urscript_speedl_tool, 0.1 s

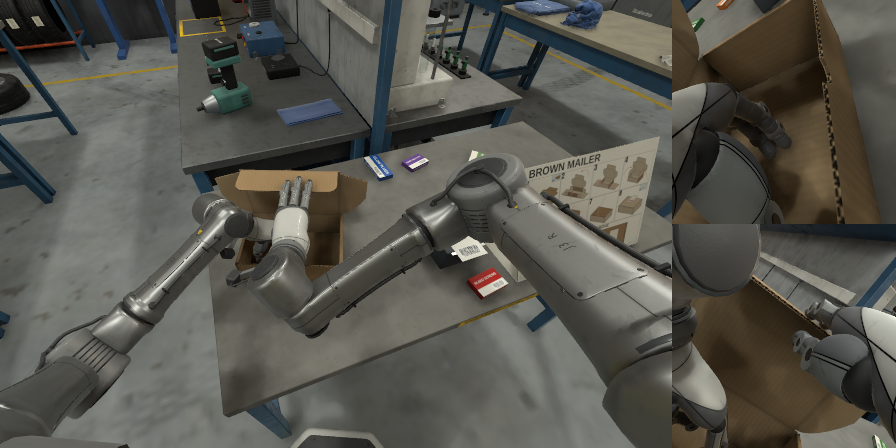R -97 520 428, 1 85 52, 2 -52 85, 40, tips 30 104 101, 28 155 104, 5 166 110, -20 157 105. L -156 679 467, 0 100 1, -94 1 -34, 73, tips 11 -6 134, 25 -95 135, 6 -95 135, -11 -43 71. Base. Head 3 49. Camera 697, 0 76 65, 100 0 0

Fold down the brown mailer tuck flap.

speedl(in_tool([-0.003, -0.017, -0.040, 0.71, 0.02, 0.02]), a=5) # right
rq_move(160) # right
set_thumb([0.000, 0.000, 0.000]) # right
set_index([0.000, 0.000, 0.000]) # right
set_middle([0.000, 0.000, 0.000]) # right
set_ring([0.011, -0.001, 0.007]) # right
speedl(in_tool([0.000, 0.000, 0.000, 0.00, 0.00, 0.00]), a=5) # left
rq_move(76) # left
set_thumb([0.000, 0.000, 0.000]) # left
set_index([0.000, 0.000, 0.000]) # left
set_middle([0.000, 0.000, 0.000]) # left
set_ring([0.000, 0.000, 0.000]) # left
set_base([0.000, 0.000, 0.00])
set_head([0.00, 0.00])
